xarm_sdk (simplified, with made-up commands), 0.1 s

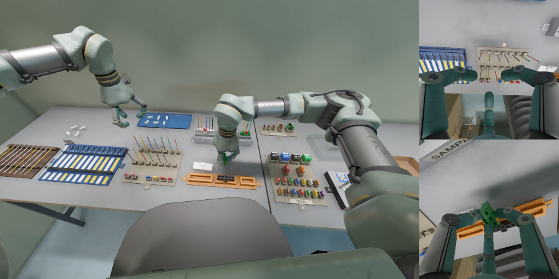R 433 -94 76, 0 0 -100, -88 -47 0, 20, tips 0 -19 146, 18 10 147, -13 6 146. L 550 252 204, 0 -1 -100, 39 -92 0, 45, tips 0 31 133, 26 -15 133, -26 -15 133. Base. Camera 105 -6 562, 66 -6 -74, -9 -100 0
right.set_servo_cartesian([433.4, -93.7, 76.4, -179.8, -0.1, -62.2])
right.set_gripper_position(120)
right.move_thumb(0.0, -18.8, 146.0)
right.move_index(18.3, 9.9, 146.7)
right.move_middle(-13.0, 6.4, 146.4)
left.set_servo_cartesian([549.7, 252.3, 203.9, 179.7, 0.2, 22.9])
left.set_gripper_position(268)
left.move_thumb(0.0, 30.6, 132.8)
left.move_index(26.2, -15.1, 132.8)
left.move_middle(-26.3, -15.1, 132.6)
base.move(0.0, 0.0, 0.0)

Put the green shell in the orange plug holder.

right.set_servo_cartesian([421.0, -105.9, 77.6, -179.8, -0.1, -51.1])
right.set_gripper_position(30)
right.move_thumb(0.0, -10.3, 142.4)
right.move_index(3.3, 2.9, 139.7)
right.move_middle(0.0, 1.4, 139.4)
left.move_thumb(0.0, 30.2, 133.3)
left.move_index(26.4, -15.3, 132.9)
left.move_middle(-26.8, -14.9, 133.0)
base.move(0.0, 0.1, 0.0)
